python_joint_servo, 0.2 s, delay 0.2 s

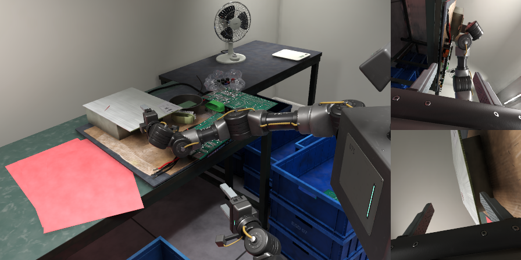R joints 73 33 -84 53 46 -82 -36, 763 -567 126, 42 -91 -9, -4 8 -100, 91. L joints 50 22 -80 120 7 -27 -40, 464 -122 66, 42 -91 0, 0 0 100, 70. Torso joints 518. Camera 497 721 772, 4 -87 -48, -100 -2 -6
right.servo_j([1.274, 0.576, -1.458, 0.925, 0.809, -1.434, -0.634])
right.gripper.move(0.091)
left.servo_j([0.869, 0.380, -1.400, 2.087, 0.117, -0.467, -0.702])
left.gripper.move(0.070)
torso.move(0.518)

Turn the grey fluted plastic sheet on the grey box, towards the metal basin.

right.servo_j([1.250, 0.546, -1.316, 0.762, 0.667, -1.262, -0.569])
